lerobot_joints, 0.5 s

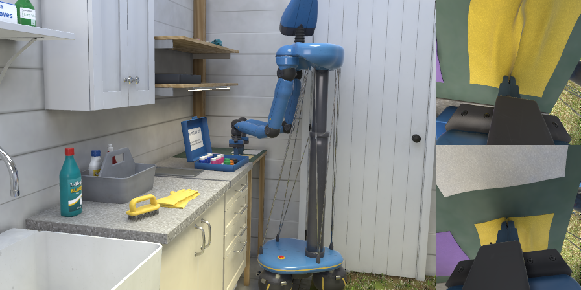R joints -2 -1 101 4 -100 94, 430 -184 14, 1 7 -100, -100 1 0, 3. L joints -33 10 88 3 -96 -57, 430 -28 14, 0 -7 -100, -100 1 0, 2. Torso joints 785. Base. Camera -272 3079 538, 26 -96 -14, -97 -26 1
{"right_j1.pos": -2.4, "right_j2.pos": -0.9, "right_j3.pos": 101.3, "right_j4.pos": 4.2, "right_j5.pos": -99.9, "right_j6.pos": 93.9, "right_grip.pos": 3, "left_j1.pos": -33.0, "left_j2.pos": 9.7, "left_j3.pos": 88.5, "left_j4.pos": 3.5, "left_j5.pos": -95.8, "left_j6.pos": -57.0, "left_grip.pos": 2, "t1.pos": 785.2, "forward.pos": 0.0, "left.pos": 0.0, "turn_left.pos": 0.0}

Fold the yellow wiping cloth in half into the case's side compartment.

{"right_j1.pos": -2.3, "right_j2.pos": -0.9, "right_j3.pos": 103.7, "right_j4.pos": 4.4, "right_j5.pos": -102.2, "right_j6.pos": 93.9, "right_grip.pos": 6, "left_j1.pos": -32.8, "left_j2.pos": 9.9, "left_j3.pos": 90.6, "left_j4.pos": 3.5, "left_j5.pos": -98.0, "left_j6.pos": -57.1, "left_grip.pos": 0, "t1.pos": 785.0, "forward.pos": 0.0, "left.pos": -0.1, "turn_left.pos": 0.0}
